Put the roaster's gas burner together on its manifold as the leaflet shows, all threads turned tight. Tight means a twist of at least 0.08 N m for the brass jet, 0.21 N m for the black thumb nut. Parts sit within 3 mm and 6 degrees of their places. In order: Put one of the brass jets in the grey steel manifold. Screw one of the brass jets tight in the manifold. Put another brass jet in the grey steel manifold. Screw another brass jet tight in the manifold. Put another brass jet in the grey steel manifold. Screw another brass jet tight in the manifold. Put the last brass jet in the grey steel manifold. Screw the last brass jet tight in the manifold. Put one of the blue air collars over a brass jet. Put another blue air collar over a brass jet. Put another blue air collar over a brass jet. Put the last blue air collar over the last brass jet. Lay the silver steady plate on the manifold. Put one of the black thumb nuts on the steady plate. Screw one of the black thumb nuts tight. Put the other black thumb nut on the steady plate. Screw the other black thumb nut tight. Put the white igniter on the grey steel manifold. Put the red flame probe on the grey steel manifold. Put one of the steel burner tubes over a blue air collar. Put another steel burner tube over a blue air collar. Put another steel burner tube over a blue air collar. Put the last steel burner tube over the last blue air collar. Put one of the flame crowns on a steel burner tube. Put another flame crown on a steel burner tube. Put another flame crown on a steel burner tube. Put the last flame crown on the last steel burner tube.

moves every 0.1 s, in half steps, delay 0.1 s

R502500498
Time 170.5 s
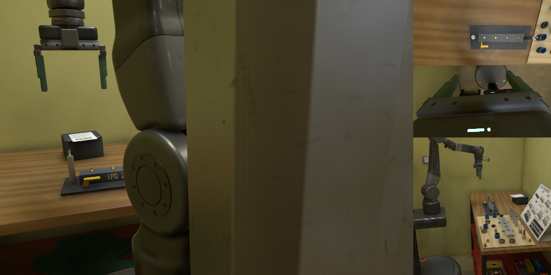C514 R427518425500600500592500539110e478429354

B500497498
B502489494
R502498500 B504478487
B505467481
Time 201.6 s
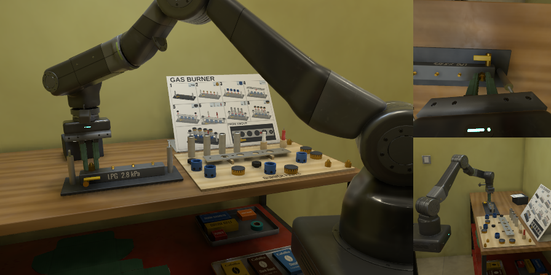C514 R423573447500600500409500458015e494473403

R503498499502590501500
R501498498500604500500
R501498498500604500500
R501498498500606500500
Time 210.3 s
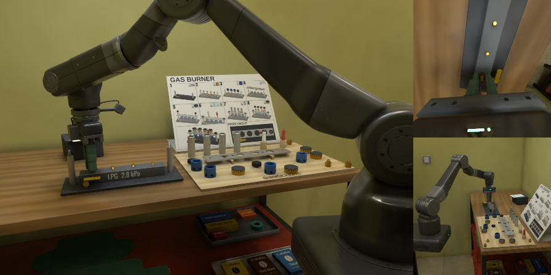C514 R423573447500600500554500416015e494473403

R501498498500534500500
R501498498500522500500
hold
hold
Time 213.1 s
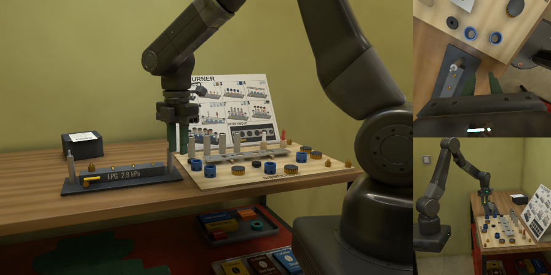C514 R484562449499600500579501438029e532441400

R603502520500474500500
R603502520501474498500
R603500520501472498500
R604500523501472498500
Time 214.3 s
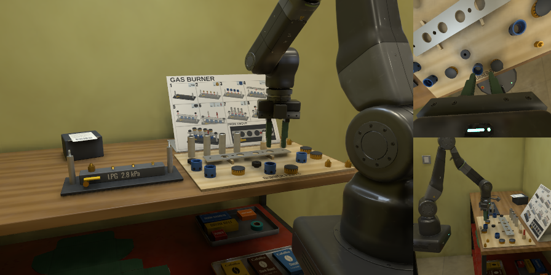C514 R551563464499600500600501497029e561434405

R603502525501472498500
R600502526499474497500
R595506525499474497500
R587514524501476498500
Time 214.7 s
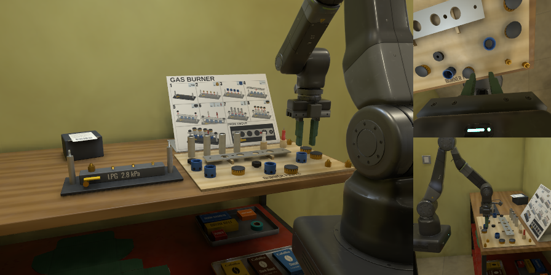C514 R576564470499600500598501521029e571435412

R571524519501482498500
R552530514501486498500
R530532509501492498500
R512528503501496498500
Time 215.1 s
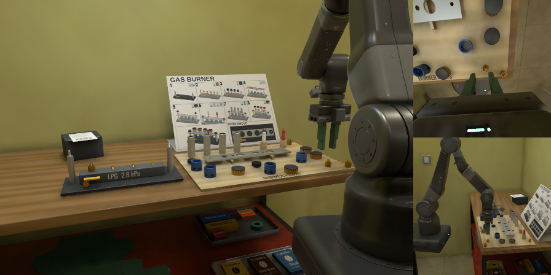C514 R589569474499600500594501533029e575437418

R503516499
hold
hold
hold
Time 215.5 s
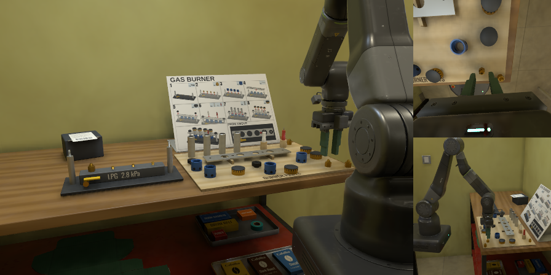C514 R591573474500600500594500534029e576439422

hold
hold
R498498499
R497498498
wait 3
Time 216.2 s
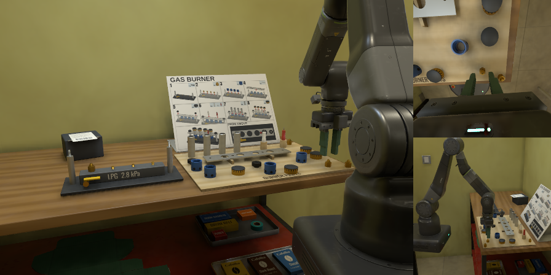C514 R591573474500600500594500534029e576439422

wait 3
R501518498500502500500
R501538498
R501540498
R501530498
R501516498
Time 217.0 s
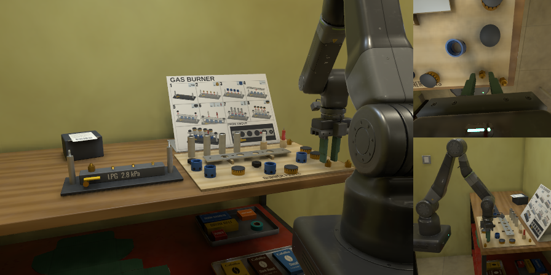C514 R591579474500600500594500534029e576442427

hold
hold
R499498497500500500480
hold
hold
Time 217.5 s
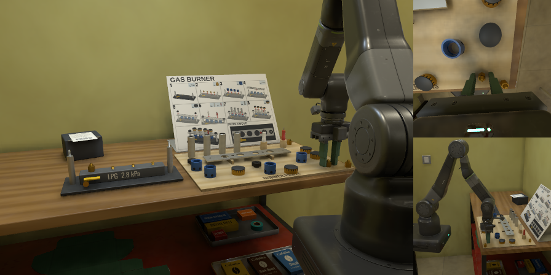C514 R591581474500600500594500534029e576443429

hold
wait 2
R500500500500500500494
hold
hold
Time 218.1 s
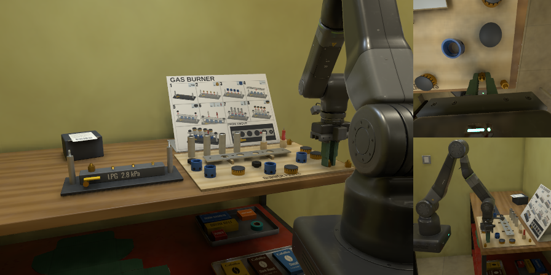C514 R591581474500600500594500534015e576443429

R499482497
R497464498
R484462495501496498500
R468468491500490500500
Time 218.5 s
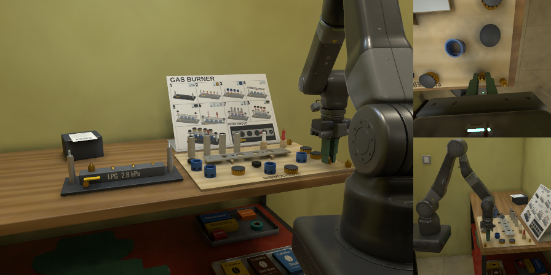C514 R591578474500600500594500534015e576441426

R444472488500480500500
R421474483500472500500
R406478480500468500500
R400480479499466502500
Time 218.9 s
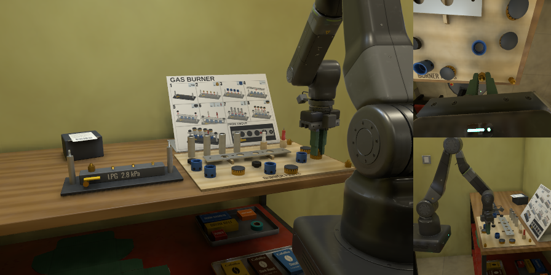C514 R579571472500600500589499546015e570438418

R398482478499466502500
R398482478499466502500
R398482478501466503500
R398482478501466503500
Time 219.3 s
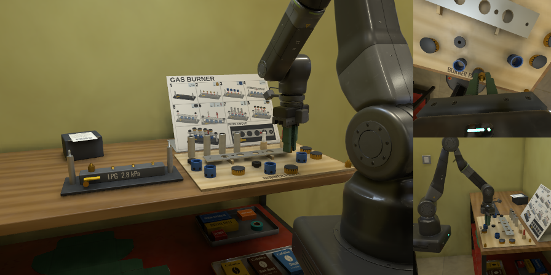C514 R557567468501600500574500568015e561436411

R398482478500466500500
R397482480500464500500
R397482480499464502500
R399482481499466502500
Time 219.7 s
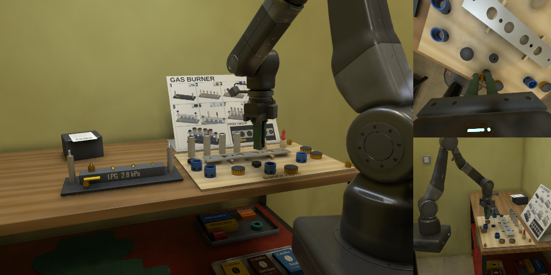C514 R534564463501600500553499585015e554435405

R399482481499466502500
R399482481499466502500
R398484482499466502500
R398486482499466502500
